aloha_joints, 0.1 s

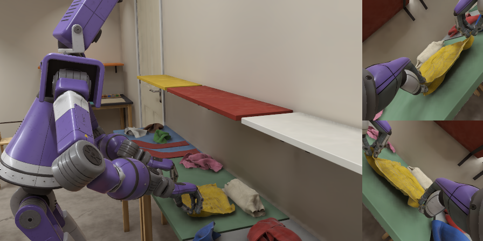R joints 7 64 -35 118 -21 -30 71, 393 -253 50, 35 0 -94, 89 29 34, 0, tips 15 41 122, 20 55 124, 4 55 124, -13 52 121. L joints 32 22 -68 112 -28 -68 59, 392 -28 51, 35 0 -94, -89 29 -34, 0, tips 15 -37 125, 22 -50 125, 4 -47 126, -12 -47 122. Torso joints 490. Base. Camera 17 -1287 605, 31 93 -22, 95 -32 -2
[0.567, 0.391, -1.183, 1.960, -0.495, -1.181, 1.028, 0.00, 0.015, -0.037, 0.125, 0.022, -0.050, 0.125, 0.004, -0.047, 0.126, -0.012, -0.047, 0.122, 0.128, 1.115, -0.615, 2.062, -0.362, -0.527, 1.231, 0.00, 0.015, 0.041, 0.122, 0.020, 0.055, 0.124, 0.004, 0.055, 0.124, -0.013, 0.052, 0.121, 0.490, 0.000, 0.000, 0.000]

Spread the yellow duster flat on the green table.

[0.573, 0.399, -1.180, 1.969, -0.434, -1.187, 0.999, 0.00, 0.016, -0.052, 0.121, 0.021, -0.042, 0.123, 0.004, -0.044, 0.124, -0.012, -0.048, 0.122, 0.139, 1.128, -0.638, 2.067, -0.329, -0.534, 1.211, 0.00, 0.016, 0.043, 0.121, 0.021, 0.053, 0.123, 0.004, 0.055, 0.124, -0.013, 0.052, 0.121, 0.490, 0.000, 0.000, 0.000]
